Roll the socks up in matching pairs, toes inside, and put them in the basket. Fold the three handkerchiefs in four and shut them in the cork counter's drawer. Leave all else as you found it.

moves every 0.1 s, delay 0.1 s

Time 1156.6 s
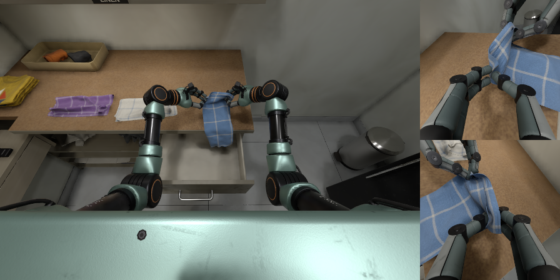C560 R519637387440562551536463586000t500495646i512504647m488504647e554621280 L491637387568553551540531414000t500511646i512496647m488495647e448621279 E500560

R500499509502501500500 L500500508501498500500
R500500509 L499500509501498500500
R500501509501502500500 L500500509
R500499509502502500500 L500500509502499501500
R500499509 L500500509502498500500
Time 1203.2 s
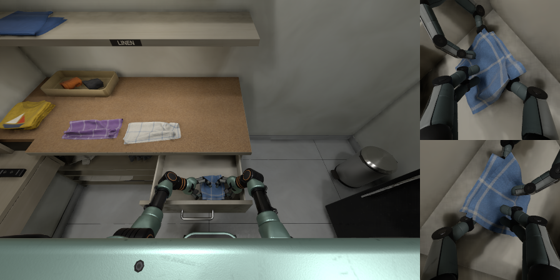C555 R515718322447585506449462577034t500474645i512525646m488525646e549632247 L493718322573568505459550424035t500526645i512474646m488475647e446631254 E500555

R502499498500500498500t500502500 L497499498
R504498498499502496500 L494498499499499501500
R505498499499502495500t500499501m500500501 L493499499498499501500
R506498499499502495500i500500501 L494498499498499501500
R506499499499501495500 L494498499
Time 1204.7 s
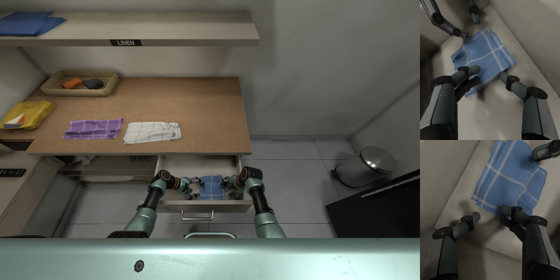C555 R522716321465594504448477582034t500474645i512525646m488525647e546632245 L485716321570571503461542418034t500526645i512475646m488475647e442632252 E500555

R501488500500502501500 L497487500499498501500
R502487501500502501500 L497488500499498501500
R501487501500502501500 L497488501500498501500
R502487501500502501500 L497487501499498501500
R502488500500502501500 L497487500499498501500
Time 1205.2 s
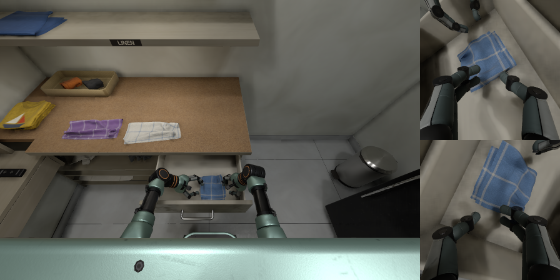C555 R523710322464593505451477584034t500474645i512525646m488525647e546632242 L483710322569572505463541416034t500526645i512475646m488475647e442632247 E500555

R502488500500502501500 L497487501499498501500
R501488501500502501500 L498487501499498501500
R501487501500502501500 L497487501500498501500
R501487501500503501500 L497487501500498501500
R502484501501503502500 L497484501500497501500
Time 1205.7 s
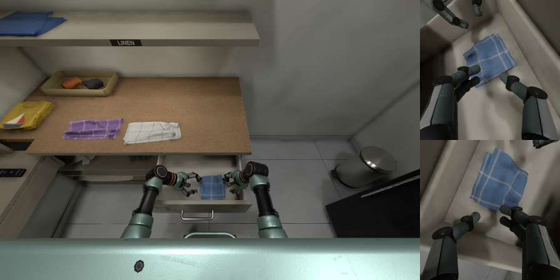C555 R524704322463593506455476586034t500474645i512525646m488525647e547632241 L482704322567574506466538414034t500526645i512475646m488475647e441633244 E500555

R502481501501503502500 L498480502499497501500
R502479502501503503500 L498479502499497501500
R502478502501504503500 L497478502500496501500
R502479502501504503500 L497479502500496500500
R502479502501504503500 L498479502500496500500
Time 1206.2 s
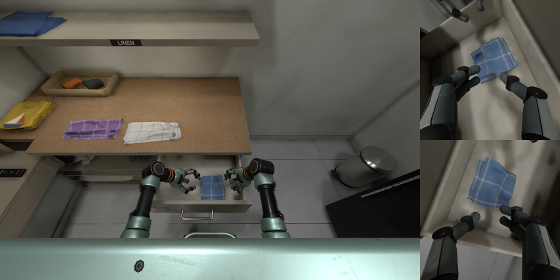C555 R525693324459591511462473589034t500474645i512525646m488525647e548632238 L480693324565575510471537412034t500526645i512475646m488475647e441633240 E500555

R502479502501503503500 L498479502500496501500
R502480502501503502500 L498479502500497501500
R501487501 L498487501500498500500
R500495500500501501500
hold
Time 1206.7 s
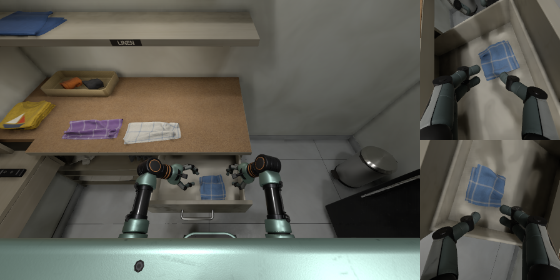C555 R525685325457589514468470590034t500474645i512525646m488525647e549632237 L479685325564576513475537410034t500526645i512475646m488475647e441633238 E500555

hold
E502500
E519495
L500499499 E548486
E582477
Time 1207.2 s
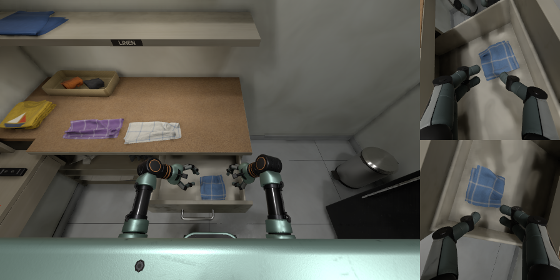C554 R528685324457589515471470591034t500474645i512525646m488525647e550633235 L482685326564576511472537411034t500526645i512475646m488475647e441633240 E502554

E605470
E610469
E594473
L500499499 E562482
hold
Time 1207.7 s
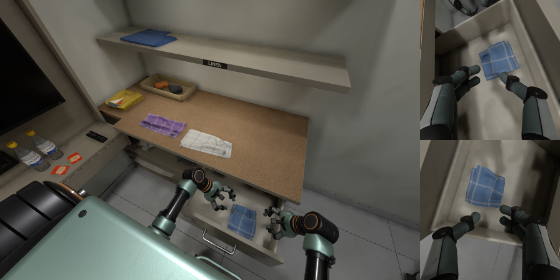C546 R568687297470589534518470594034t500474645i512525646m488525647e544635209 L527687321562576479433537435034t500526645i512475646m488475647e451635265 E531546

hold
hold
hold
hold
hold
R503487502500503500500t500496500i500504500m500504500 L500488503500497502500t500503500i500497500m500497500
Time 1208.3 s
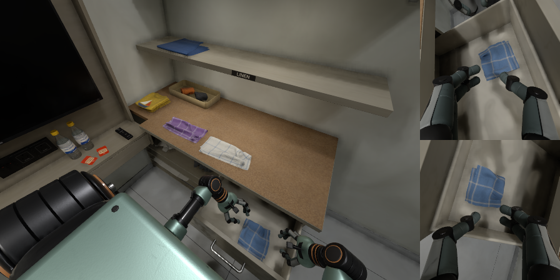C545 R572687291472589536525470592034t500474645i512525646m488525647e542635205 L534687318560576474428537441034t500526645i512475646m488475647e453636268 E535545

R506475505500506501500t500495500i500505500m500505500 L500476508500494504500
R507470506500507502500 L500469510501493504500
R506471506500507502500 L499470510500493504500
R506471506500507502500 L499471509500494504500
R506470506499507502500 L499470510500493504500
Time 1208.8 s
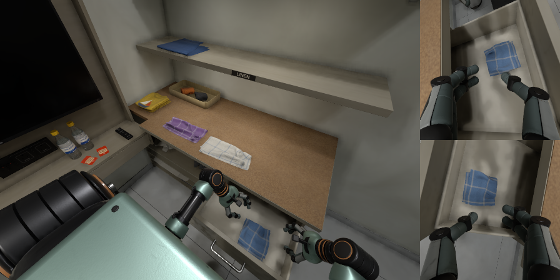C545 R575677294474588539534471589043t500469645i512530646m488530647e543635207 L534677322558579480432533434040t500529645i512472646m488472647e454636268 E535545

R507470506499507502500 L500470510500493504500
R507470506500507502500 L500470509500493505500
R507471506500507502500 L500470509500494505500
R507472506499507502500 L500471510500494504500
R509476511499506501500 L503476513500494504500
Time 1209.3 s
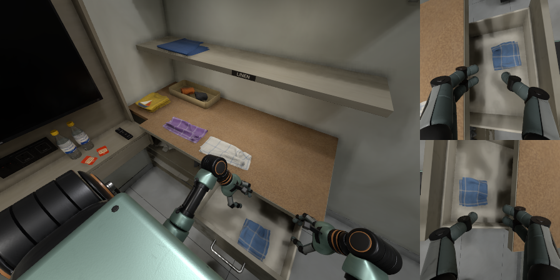C545 R578662297476588541547473584044t500469645i512530646m488530647e547635213 L534662327553584487438528426040t500529645i512472646m488472647e460635272 E535545

R511480516498505500500 L506480517500495504500
R513482519497505499500 L509482519501496504500
R513483519497504499500 L509483519501496504500
R512483519498504499500 L509482518501496504500
R512482519498504499500 L509481518501496505500
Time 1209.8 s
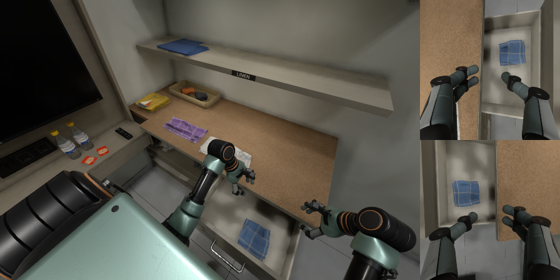C545 R585651305480590540555477580044t500469645i512530646m488530647e553632224 L537651336548587492443524421040t500529645i512472646m488472647e469633280 E535545

R513482519498504500500 L509482518501496505500
R513482518498504500500 L509483519500495504500
R513482518498505499500 L509482519500495504500
R513483519497504499500 L509483519501496504500
R512486521496502498500 L511486519502498505500
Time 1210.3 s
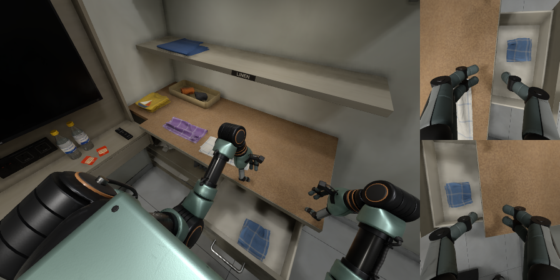C545 R592642315483591537561480577044t500469645i512530646m488530647e559627237 L541642347541591496448520417040t500529645i512472646m488472647e479628291 E535545

R512490523496501497500 L514490519502500506500
R512492524495500496500 L516492520502501506500
R513492524495499496500 L516492520502501506500
R513491524495499496500 L516492520502500506500
R512492524495500496500 L516492520502500506500
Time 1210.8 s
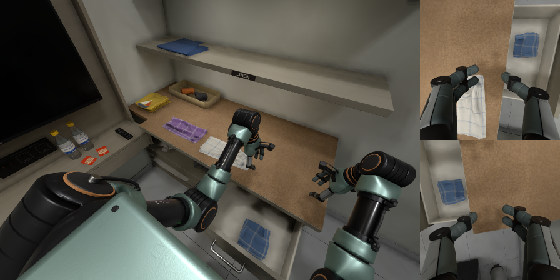C545 R599637327488595529561483578044t500469645i512530646m488530647e566617251 L549637357531595499447517417040t500529645i512472646m488472647e490620301 E535545

R512493523495500496500 L515492519502501506500
R511492522496499496500 L514492517502501505500
R507494513 L508495511501500503500
L503497504
hold
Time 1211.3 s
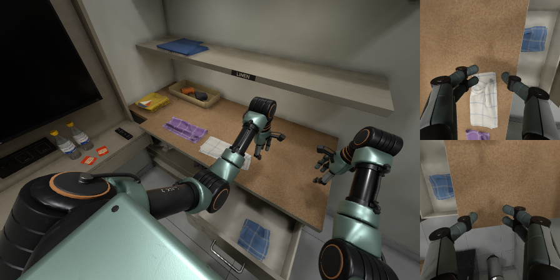C545 R605634338494597521559486580044t500469645i512530646m488530647e571605261 L556634366522598501445513418040t500529645i512472646m488472647e497609309 E535545

R499499498
L499499498
hold
hold
L500500499
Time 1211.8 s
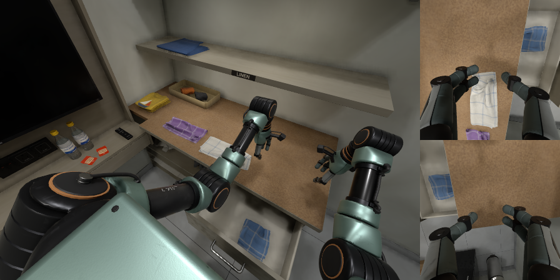C545 R605634339494597522559486580044t500469645i512530646m488530647e571605261 L556634367522598501445513418040t500529645i512472646m488472647e498609309 E535545

hold
hold
hold
B500503500
B499511500
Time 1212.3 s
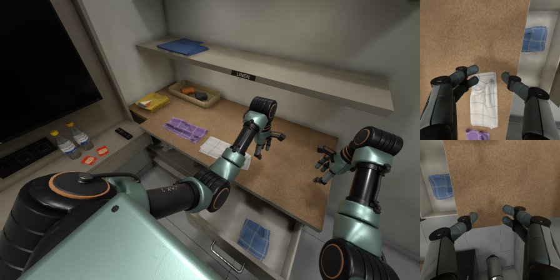C545 R605634339494597522559486580044t500469645i512530646m488530647e571605261 L556634367522598501445513418040t500529645i512472646m488472647e498609309 E535545

B498522500
B497534500
B497545500
B496554500
B496559500
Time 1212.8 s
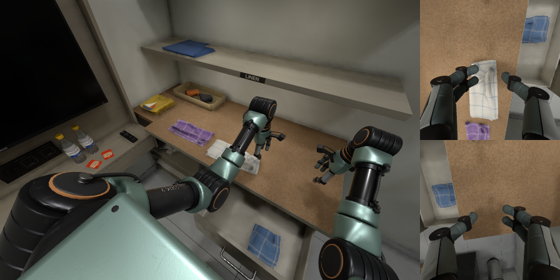C545 R604634339494597522559486579044t500469645i512530646m488530647e572605260 L556634367522598501445514418040t500529645i512472646m488472647e499609308 E535545

B495565500
B495568499
B495569499
B496565500
B496561501
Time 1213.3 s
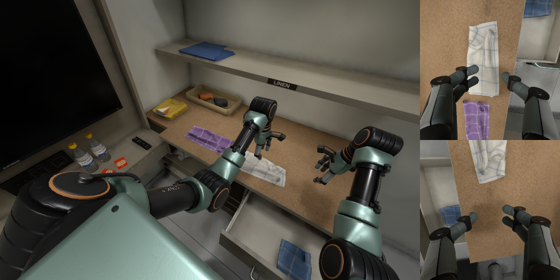C545 R605634338494597522559486580044t500469645i512530646m488530647e571605261 L556634367522598501445514418040t500529645i512472646m488472647e498609309 E535545

B496555500
B496547500
B497539500
L501498497 B498527500
B499514500
